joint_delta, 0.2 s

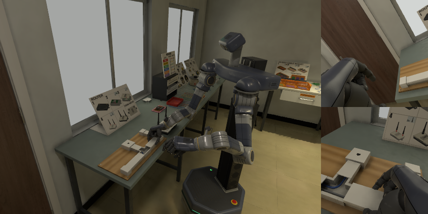R joints -5 25 -41 87 -23 -79 100, 551 0 806, 37 35 -86, 71 -71 2, 25, tips 15 18 124, 15 72 125, 6 45 63, -10 43 56, -22 42 51. L joints 64 39 -33 93 73 -72 -36, 548 343 977, 45 -30 -84, -79 32 -53, 32, tips 15 -14 125, 15 -79 125, 6 -43 74, -10 -40 66, -21 -39 60. Torso joints 534. Base. Camera 796 1005 1530, -25 -87 -41, -96 27 3

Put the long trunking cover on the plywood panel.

R507488500504495519507485t502515498i502486497m500500499r500500500l500500500 L500500500500500500500501t500500500i500500500m500500500r500500500l500500500 B500500500
